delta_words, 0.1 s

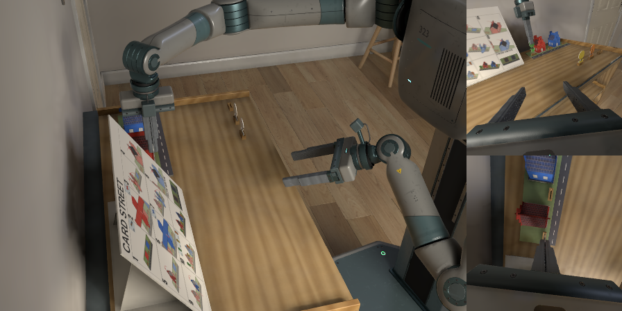R -213 808 1070, 0 100 0, 97 0 24, 1. L 155 838 1015, -87 42 26, 29 0 96, 100. Base. Camera 908, 0 62 79, 100 0 0

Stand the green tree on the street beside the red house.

R down 4 tipaway 0 close 1 L right 0 tipaway 0 B500500500
